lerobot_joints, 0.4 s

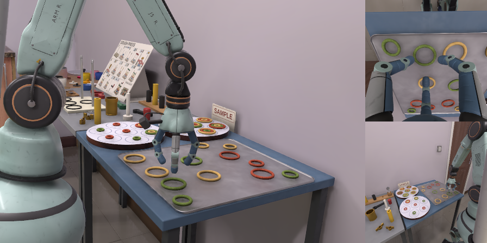R joints 28 4 137 9 32 -86, 264 -141 67, 1 1 -100, 63 77 1, 57, tips 0 -36 147, 32 18 147, -32 18 147. Torso joints 255. Base. Camera -294 -832 419, 62 74 -26, 78 -63 5
{"j1.pos": 27.5, "j2.pos": 3.8, "j3.pos": 136.6, "j4.pos": 9.2, "j5.pos": 32.0, "j6.pos": -85.8, "grip.pos": 40, "thumb_x.pos": 0.0, "thumb_y.pos": -36.1, "thumb_z.pos": 146.7, "index_x.pos": 31.6, "index_y.pos": 18.0, "index_z.pos": 146.9, "middle_x.pos": -31.7, "middle_y.pos": 18.0, "middle_z.pos": 146.8, "t1.pos": 254.9, "forward.pos": 0.0, "left.pos": 0.0, "turn_left.pos": 0.0}

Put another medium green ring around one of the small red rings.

{"j1.pos": 42.6, "j2.pos": 9.2, "j3.pos": 134.9, "j4.pos": 12.5, "j5.pos": 30.3, "j6.pos": -107.7, "grip.pos": 40, "thumb_x.pos": 0.0, "thumb_y.pos": -36.1, "thumb_z.pos": 146.7, "index_x.pos": 31.6, "index_y.pos": 18.2, "index_z.pos": 146.8, "middle_x.pos": -31.8, "middle_y.pos": 18.2, "middle_z.pos": 146.8, "t1.pos": 254.8, "forward.pos": 0.0, "left.pos": 0.0, "turn_left.pos": 0.0}
